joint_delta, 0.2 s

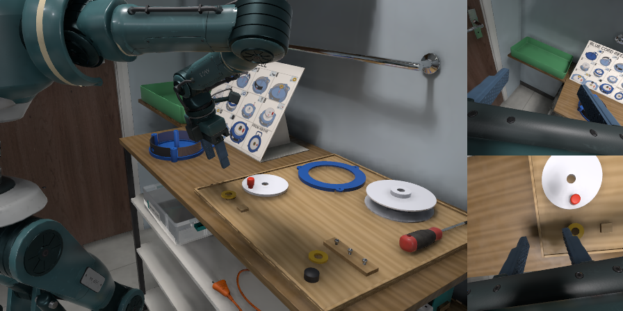R joints 35 96 -67 141 -133 66 96, 290 -373 91, 27 -17 -95, -59 -81 -2, 54. L joints 29 81 -2 137 -112 56 36, 450 265 417, 87 -32 -38, -35 -94 -1, 110. Torso joints 384. Base. Camera -541 -697 459, 88 30 -38, 32 -95 0

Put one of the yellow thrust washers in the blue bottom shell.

R529547424494485454536500 L509500494499502502500500 T499 B500500500
